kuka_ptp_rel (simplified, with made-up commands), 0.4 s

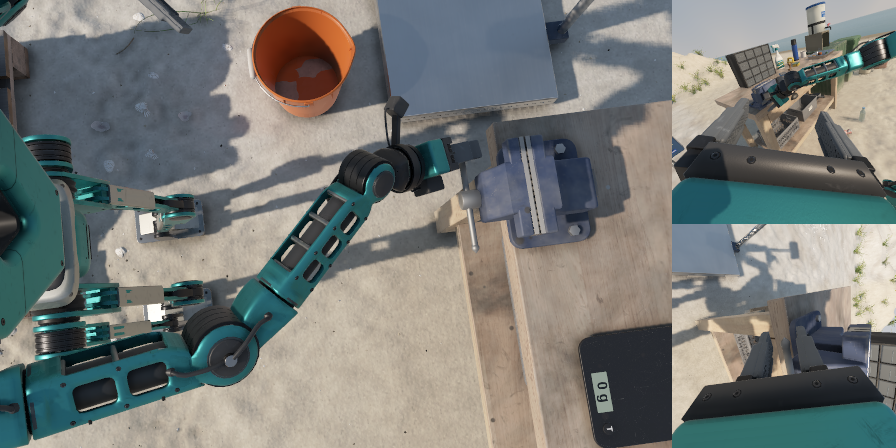R joints 66 -3 -70 46 -159 45 -34, 711 45 921, 79 19 -59, 60 0 80, 35. L joints -15 32 40 134 107 -65 116, 363 262 1104, 65 -76 -7, -71 -57 -41, 94. Torso joints 212. Camera 484 -145 1831, 2 11 -99, 99 -13 0

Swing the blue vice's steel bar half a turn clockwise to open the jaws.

R: PTP_REL {A1 0.15, A2 -0.24, A3 0.43, A4 -0.25, A5 -0.13, A6 0.21, A7 0.73}
R: GRIP(0.0)
